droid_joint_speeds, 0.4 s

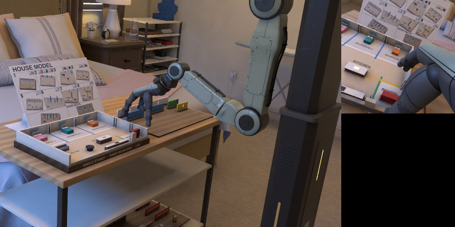R joints -4 -5 121 8 -75 13, 535 98 113, 4 27 -96, 100 -6 3, 115, tips 20 -13 148, 31 125 149, 8 126 150, -13 49 79. Torso joints 725. Base. Camera -541 1330 658, 57 -77 -30, -78 -61 10

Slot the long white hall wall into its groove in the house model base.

[0.06, -0.08, -0.04, -0.22, 0.50, -0.15, 0.00, -0.003, 0.016, 0.002, 0.000, -0.006, 0.002, 0.001, -0.005, 0.000, 0.000, 0.000, 0.000, 0.000, 0.000, 0.000, 0.000]
